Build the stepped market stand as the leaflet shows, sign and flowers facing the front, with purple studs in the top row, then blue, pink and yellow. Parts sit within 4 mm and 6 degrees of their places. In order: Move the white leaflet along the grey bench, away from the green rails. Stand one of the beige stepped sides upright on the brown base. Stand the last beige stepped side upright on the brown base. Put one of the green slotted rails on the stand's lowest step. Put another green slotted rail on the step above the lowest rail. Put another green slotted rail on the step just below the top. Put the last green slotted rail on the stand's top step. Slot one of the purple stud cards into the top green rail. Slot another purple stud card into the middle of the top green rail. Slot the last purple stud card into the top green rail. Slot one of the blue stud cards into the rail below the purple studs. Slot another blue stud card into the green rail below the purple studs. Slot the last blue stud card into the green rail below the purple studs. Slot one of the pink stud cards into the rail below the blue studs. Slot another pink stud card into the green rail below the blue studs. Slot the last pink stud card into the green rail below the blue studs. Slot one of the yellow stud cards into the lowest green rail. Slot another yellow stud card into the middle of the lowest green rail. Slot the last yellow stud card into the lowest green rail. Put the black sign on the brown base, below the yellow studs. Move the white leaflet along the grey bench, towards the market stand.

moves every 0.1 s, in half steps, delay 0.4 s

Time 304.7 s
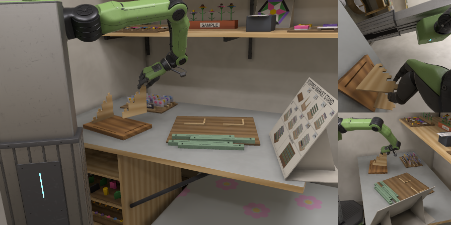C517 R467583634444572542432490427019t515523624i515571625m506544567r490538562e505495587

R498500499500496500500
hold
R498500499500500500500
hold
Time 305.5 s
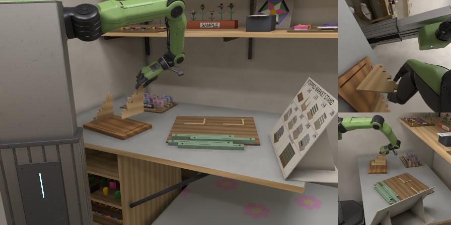C517 R464582633441571538439492421019t515523624i515571625m506544567r490538562e503492591

R499542502e500542500
R499538502e500540500
R500524500e500526500
hold
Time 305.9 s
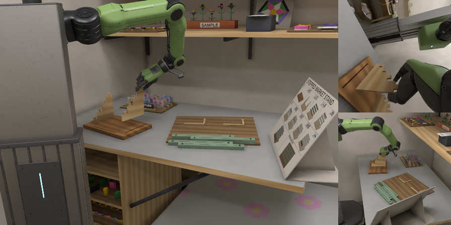C517 R464586633441571538439492421019t515523624i515571625m506544567r490538562e503495591

hold
R507504494
R515510491498498499500
R513508495
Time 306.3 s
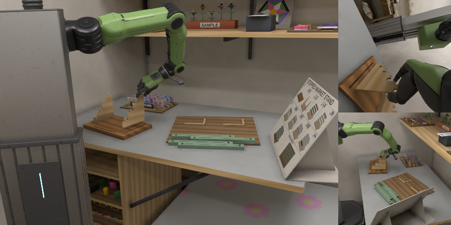C517 R464593633441571538439491421019t515523624i515571625m506544567r490538562e503503591

hold
hold
hold
R496494500501502503500
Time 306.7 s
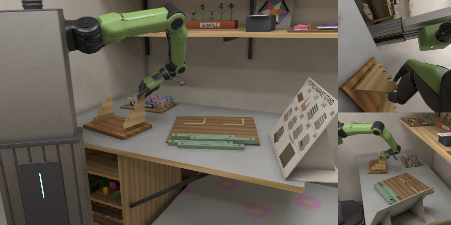C517 R466594632440571537440491421019t515523624i515571625m506544567r490538562e503504591

R495490502504502506500
R497492501
hold
hold
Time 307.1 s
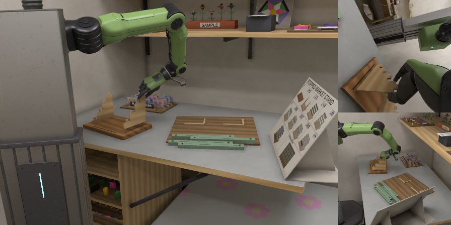C517 R466594632441571537440491421019t515523624i515571625m506544567r490538562e503504591

hold
R502506501497500497500
R503512499494500493500
R503510499
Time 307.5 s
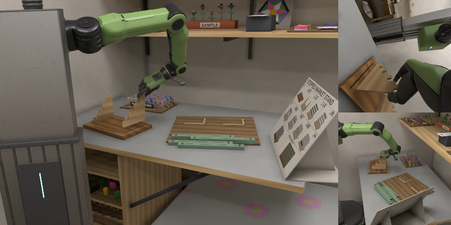C517 R466592632439569539439491421019t515523624i515571625m506544567r490538562e504504590

hold
hold
hold
R497496501
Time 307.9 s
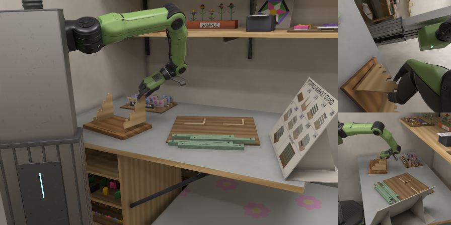C517 R466594632441572537439491421019t515523624i515571625m506544567r490538562e503504591

R495494502
R495494502
R497498501502500501500
hold
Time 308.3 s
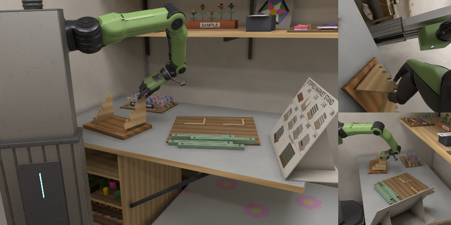C517 R467594632441572537439491421019t515523624i515571625m506544567r490538562e503504591

hold
R503498499
hold
R502500496500498500500
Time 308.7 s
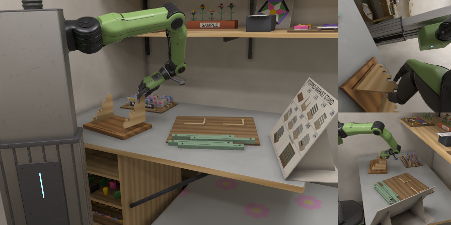C517 R466593632441571538439491421019t515523624i515571625m506544567r490538562e503503591

R502502496
R503502497498500499500
R503502497
hold
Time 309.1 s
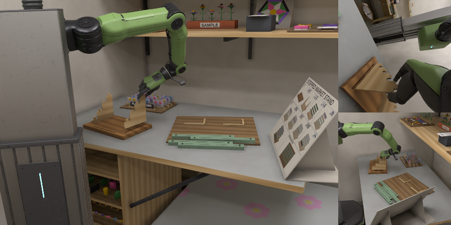C517 R466593632441571538439491421019t515523624i515571625m506544567r490538562e503504591

R501500498
hold
hold
hold
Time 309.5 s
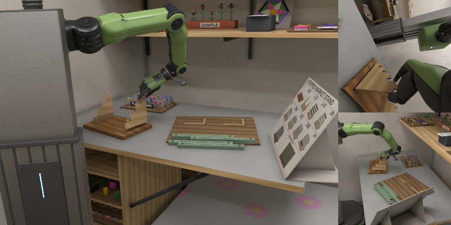C517 R467594632441572537440491421019t515523624i515571625m506544567r490538562e503504591

hold
hold
R499500502
hold
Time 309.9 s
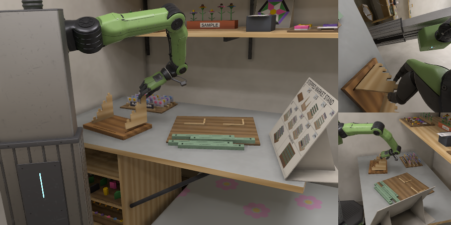C517 R467594632441572537440491421019t515523624i515571625m506544567r490538562e503504591

hold
R497500501498500499500
hold
hold
